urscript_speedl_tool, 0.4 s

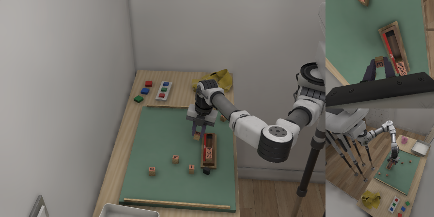R 104 1031 1128, -14 99 2, 95 14 -29, 23. Base. Camera 1980, -2 62 78, 100 4 0

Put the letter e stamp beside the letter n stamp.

speedl(in_tool([-0.030, 0.113, 0.001, 0.07, 0.00, -0.37]), a=5)
rq_move(255)
set_base([0.000, 0.000, 0.000])
